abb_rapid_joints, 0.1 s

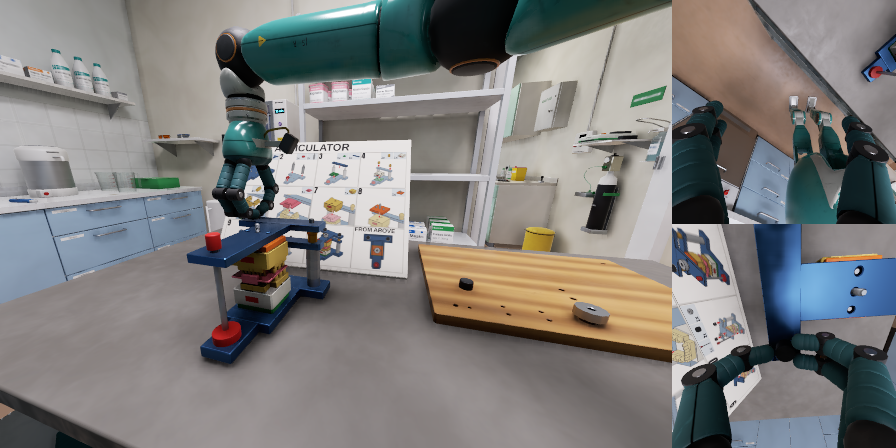R joints 102 32 -73 57 -85 92 87, 586 -63 124, -2 2 -100, -76 64 3, 17, tips 0 -19 129, 12 16 130, -12 16 130. L joints 104 78 -66 115 -69 98 -27, 398 227 232, 0 0 -100, 0 -100 0, 126, tips 0 75 145, 12 -74 147, -12 -74 147. Torso joints 468. Base. Head -24 14. Camera 193 -38 207, 88 -39 -25, -41 -91 0
T_ROB_R: MoveAbsJ [102.3,31.7,-73.2,56.9,-85.4,92.3,86.9], vmax, fine, tool0;
T_ROB_R: g_MoveTo 17.5;
T_ROB_R: Set_thumb [0.0,-18.6,129.4];
T_ROB_R: Set_index [11.5,15.5,130.0];
T_ROB_R: Set_middle [-11.5,16.5,130.3];
T_ROB_L: MoveAbsJ [103.8,78.1,-66.4,115.1,-69.1,97.7,-27.2], vmax, fine, tool0;
T_ROB_L: g_MoveTo 126.1;
T_ROB_L: Set_thumb [0.0,75.1,145.4];
T_ROB_L: Set_index [11.5,-74.1,146.5];
T_ROB_L: Set_middle [-11.5,-74.1,146.5];
Set_torso [467.9];
Set_base [0.0,0.0,0.0];
Set_head [-24.0,14.3];

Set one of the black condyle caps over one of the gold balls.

T_ROB_R: MoveAbsJ [103.1,32.0,-72.9,57.7,-85.0,93.0,87.7], vmax, fine, tool0;
T_ROB_R: g_MoveTo 22.1;
T_ROB_R: Set_thumb [0.0,-20.4,129.5];
T_ROB_R: Set_index [11.5,18.3,130.0];
T_ROB_R: Set_middle [-11.5,19.4,130.3];
Set_base [-0.1,0.2,0.0];
